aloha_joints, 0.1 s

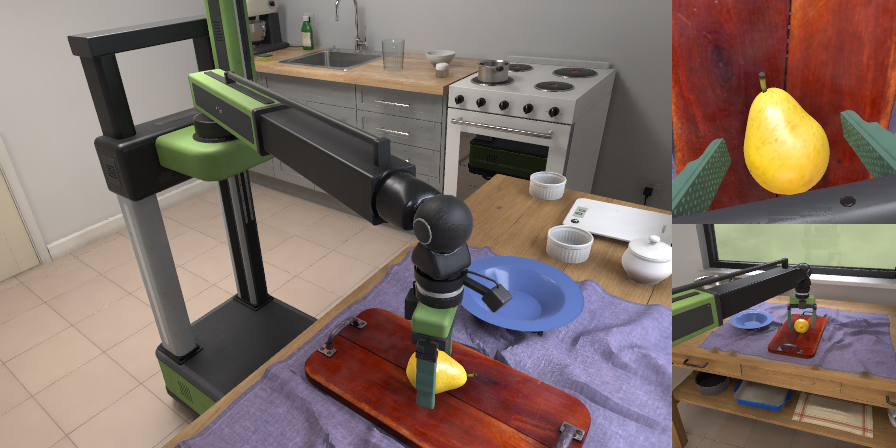R joints 20 366 0 -90 -36, 883 -299 52, 0 0 -100, 27 -96 0, 101. Torso joints 668. Camera 1138 -790 614, -58 66 -48, 77 63 -6
[0.345, 0.366, 0.001, -1.574, -0.622, 0.92, 0.668]

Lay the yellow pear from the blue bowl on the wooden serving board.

[0.345, 0.366, 0.000, -1.574, -0.622, 0.92, 0.690]
